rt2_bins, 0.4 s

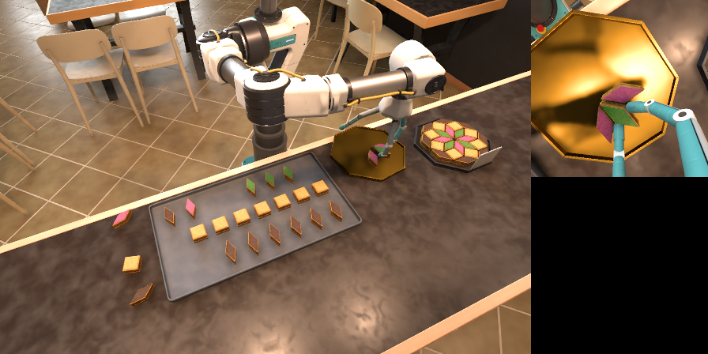R 493 143 38, 1 0 -100, 90 44 1, 102, tips 0 -138 177, 16 8 201, -15 8 202. Base. Camera 950 -452 721, -59 26 -77, 44 90 -4

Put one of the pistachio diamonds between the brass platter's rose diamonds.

0 128 128 123 128 128 128 128 128 128 128 128 128 128 128 128 128 128 128 128
